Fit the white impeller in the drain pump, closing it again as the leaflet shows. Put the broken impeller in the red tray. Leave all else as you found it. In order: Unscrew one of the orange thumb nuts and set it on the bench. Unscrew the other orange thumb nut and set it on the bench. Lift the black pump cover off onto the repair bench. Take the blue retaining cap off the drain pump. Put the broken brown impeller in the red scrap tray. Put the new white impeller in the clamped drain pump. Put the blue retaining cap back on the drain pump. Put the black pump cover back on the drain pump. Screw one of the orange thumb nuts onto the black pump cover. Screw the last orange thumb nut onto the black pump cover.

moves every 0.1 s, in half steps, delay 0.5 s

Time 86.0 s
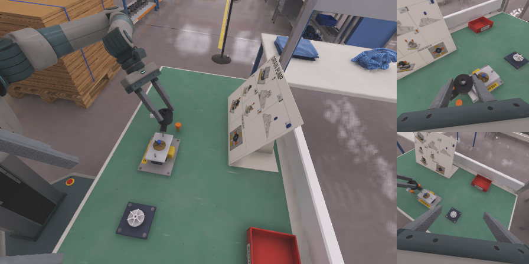C549 R458570273557580517528500404128e411553186 L481614372556575466448500414057e412575473

L510578581501480498500
L504594546501480498500
L501594523499484497500
L499576506499488497500
L497556501501492498500
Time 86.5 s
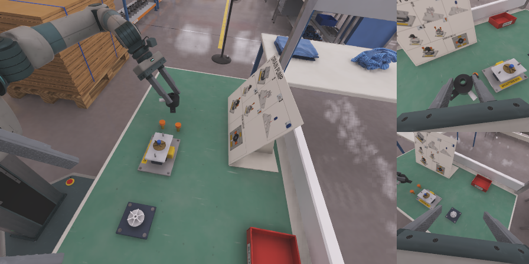C549 R458570273557580517528500404128e411553186 L485617399561575474461500408057e390576482

L497536498
L497522498
L498512499
L498504499
hold
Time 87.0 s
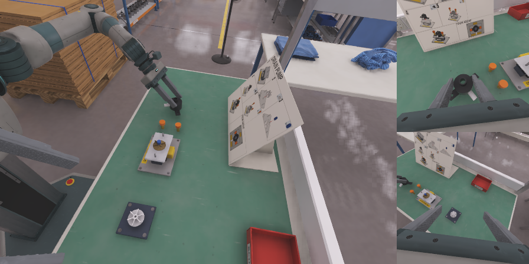C549 R458570273557580517528500404128e411553186 L487634411564574481472500404057e384578484

L498500499500500500500
hold
hold
hold
L498500499500500500517
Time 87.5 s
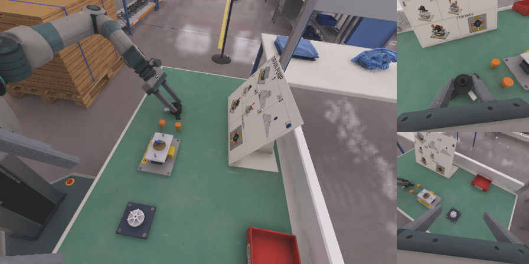C549 R458570273557580517528500404128e411553186 L487639410565574483474500403057e385579484

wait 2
L498496499
L498486499
L498468499
L497440496500504500500
L497410494501510503500
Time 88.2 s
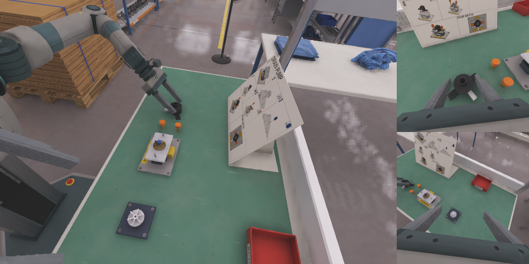C549 R458570273557580517528500404128e411553186 L486640411565574483474500403074e385579484

L492400473501516503500
L488406436501522503500
Re500500500 L481432398502524501500e564490480
L478458371502524501500e586490468
L478474359500522500460
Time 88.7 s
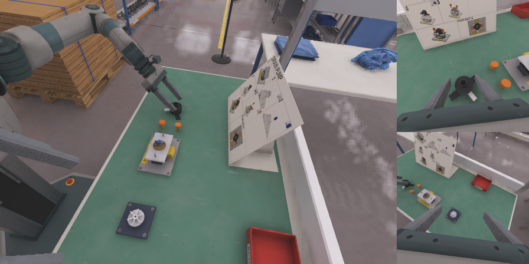C549 R458570273557580517528500404128e411553186 L487634410565574482473500404074e385579484

L476484354500522500500
L474486353500522500500
L473488352500522500500
L473488352498522499500e616492427
L474488353498522499500
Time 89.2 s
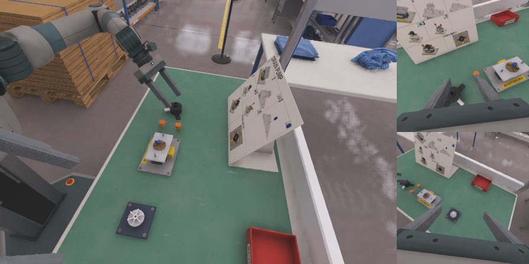C549 R458570273557580517528500404128e411553186 L484620394561575473459500409074e392576482

L476500366498520499500
L481520391498520499500
L485538425498516499500
L490542460498512499500
L493538484498508499500
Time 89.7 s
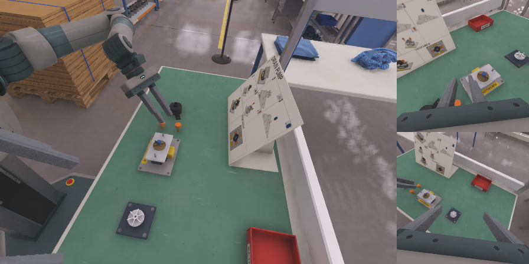C549 R458570273557581517528500404128e411553186 L480617365556575465446500416034e415576471

L496530495
L498522499
L500512500
hold
hold
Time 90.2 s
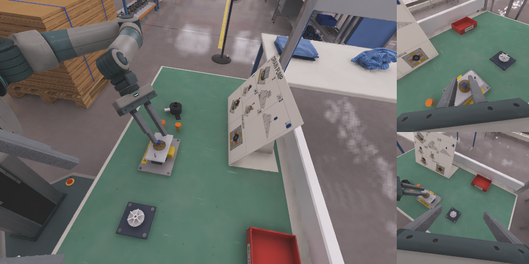C549 R458570273557580517528500404128e411553186 L477623347552574458437500422034e430578459

hold
L497498501500500500466
hold
hold
hold
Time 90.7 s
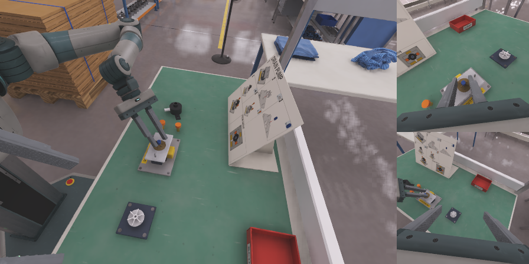C549 R458570273557580517528500404128e411553186 L477626347551574457436500423034e430581459

hold
hold
L497492501
L497486501
L497482501
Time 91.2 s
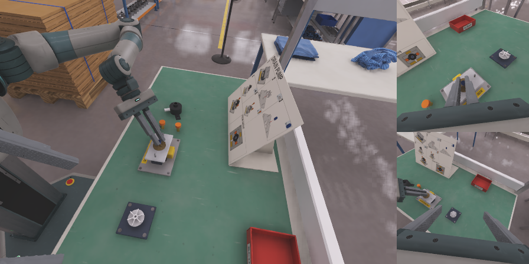C549 R458570273557580517528500404128e411553186 L477626347551574457436500424013e429581459

L497478501e502484497
L498486499
hold
hold
hold
hold
